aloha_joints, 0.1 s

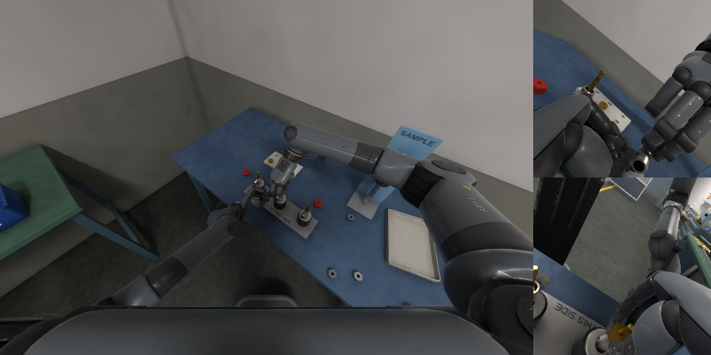R joints 60 40 -66 83 108 -80 -87, 511 -60 122, 0 -1 -100, -71 71 -1, 17, tips 16 30 123, 25 64 125, 6 63 124, -13 40 63. L joints 2 29 -43 101 58 -5 45, 505 -22 85, 9 -96 -26, -100 -9 0, 0, tips 23 -43 81, 23 -47 124, 6 -44 75, -13 -40 67. Torso joints 798. Base. Head 0 52. Camera 126 -1 696, 62 0 -79, 0 -100 0
[0.038, 0.501, -0.754, 1.757, 1.016, -0.087, 0.778, 0.00, 0.023, -0.043, 0.081, 0.023, -0.047, 0.124, 0.006, -0.044, 0.075, -0.013, -0.040, 0.067, 1.041, 0.689, -1.144, 1.452, 1.883, -1.400, -1.522, 0.18, 0.016, 0.030, 0.123, 0.025, 0.064, 0.125, 0.006, 0.063, 0.124, -0.013, 0.040, 0.063, 0.798, 0.000, 0.000, 0.000, 0.000, 0.907]

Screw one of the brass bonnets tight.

[0.038, 0.500, -0.753, 1.757, 1.016, -0.088, 0.778, 0.00, 0.023, -0.044, 0.080, 0.023, -0.049, 0.125, 0.006, -0.044, 0.075, -0.013, -0.040, 0.067, 0.961, 0.842, -1.139, 1.662, 1.807, -1.090, -1.106, 0.02, 0.019, 0.053, 0.115, 0.024, 0.050, 0.120, 0.006, 0.054, 0.121, -0.013, 0.041, 0.060, 0.798, 0.000, 0.000, 0.000, -0.001, 0.907]
